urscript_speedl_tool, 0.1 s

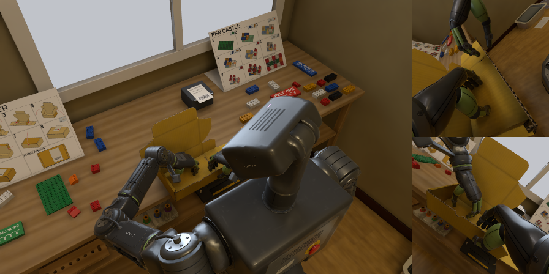R 36 1021 760, -31 95 8, -66 -28 69, 26, tips 15 26 124, 21 68 126, 3 67 125, -12 68 122, -27 69 109. L -80 1065 774, -3 100 6, -84 1 -55, 55, tips 15 -11 124, 21 -81 125, 4 -82 125, -13 -81 122, -27 -84 109. Base. Camera 1082, 0 73 68, 100 0 0

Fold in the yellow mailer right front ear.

speedl(in_tool([0.006, 0.000, -0.007, 0.00, 0.00, 0.00]), a=5) # right
rq_move(186) # right
set_thumb([0.000, 0.000, 0.000]) # right
set_index([0.000, 0.000, 0.000]) # right
set_middle([0.000, 0.000, 0.000]) # right
set_ring([0.000, 0.000, 0.000]) # right
set_little([0.000, 0.000, 0.000]) # right
speedl(in_tool([0.000, 0.000, 0.000, 0.00, 0.00, 0.00]), a=5) # left
rq_move(114) # left
set_thumb([-0.009, -0.008, 0.006]) # left
set_index([0.000, 0.000, 0.000]) # left
set_middle([0.000, 0.000, 0.000]) # left
set_ring([0.000, 0.000, 0.000]) # left
set_little([0.000, 0.000, 0.000]) # left
set_base([0.000, 0.000, 0.00])
